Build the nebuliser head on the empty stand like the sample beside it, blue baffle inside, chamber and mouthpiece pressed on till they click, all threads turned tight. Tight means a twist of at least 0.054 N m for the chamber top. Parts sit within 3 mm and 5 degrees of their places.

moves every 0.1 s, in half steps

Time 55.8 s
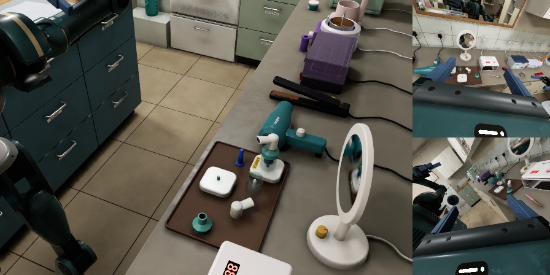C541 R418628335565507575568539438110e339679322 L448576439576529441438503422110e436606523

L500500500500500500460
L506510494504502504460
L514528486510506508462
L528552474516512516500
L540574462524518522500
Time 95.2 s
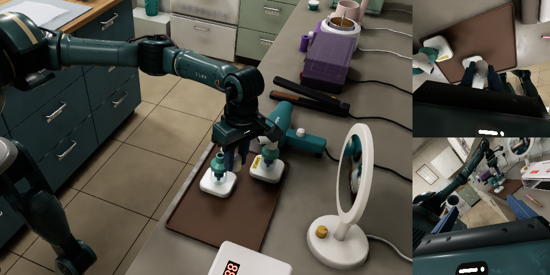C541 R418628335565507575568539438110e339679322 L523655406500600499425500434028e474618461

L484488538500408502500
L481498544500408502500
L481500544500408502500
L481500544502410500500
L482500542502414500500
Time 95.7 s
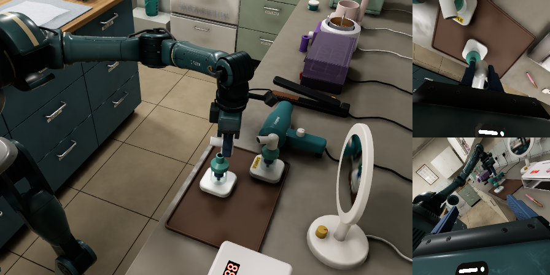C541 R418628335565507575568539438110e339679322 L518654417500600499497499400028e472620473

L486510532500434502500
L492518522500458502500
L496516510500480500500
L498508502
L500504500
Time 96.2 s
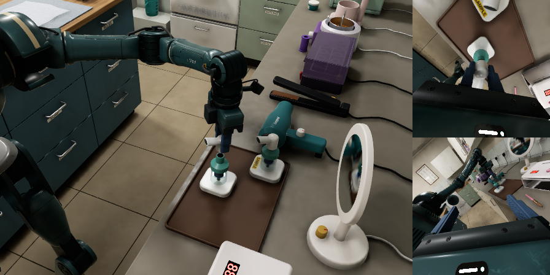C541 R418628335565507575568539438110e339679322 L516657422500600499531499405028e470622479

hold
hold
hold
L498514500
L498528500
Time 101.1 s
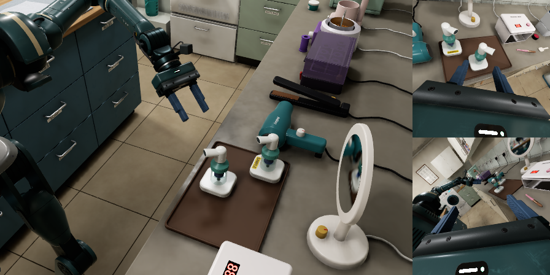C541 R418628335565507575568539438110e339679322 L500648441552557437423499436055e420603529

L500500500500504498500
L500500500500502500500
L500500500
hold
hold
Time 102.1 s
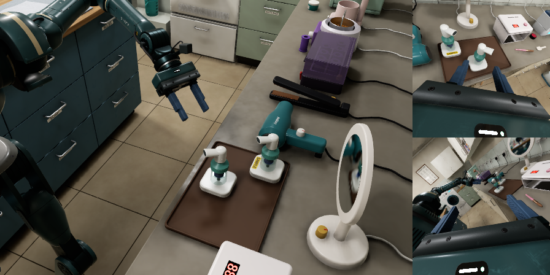C541 R418628335565507575568539438110e339679322 L499648441551557436422500438055e420603530

hold
hold
hold
hold
hold
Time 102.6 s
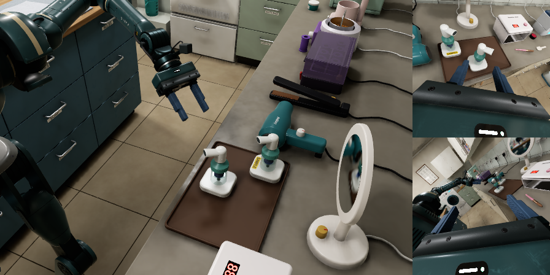C541 R418628335565507575568539438110e339679322 L499648441551557436422500438055e420603530

done
